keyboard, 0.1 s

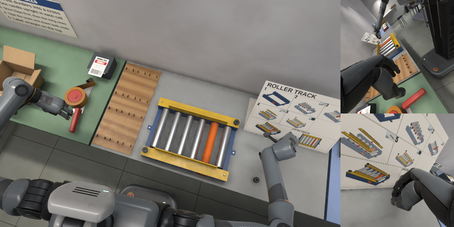R 522 1154 293, -1 100 0, 82 0 57, 19, tips 16 29 123, 25 64 125, 6 64 124, -13 41 60. L -487 1012 390, 0 100 1, -98 -1 21, 43, tips 17 -17 124, 26 -76 125, 6 -76 125, -13 -40 66. Base. Camera 1221, -1 93 36, 100 1 0

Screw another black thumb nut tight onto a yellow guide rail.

R> a7 r19 w3 q1 x15 thumb 0 -2 1 middle 0 1 0 L> x1
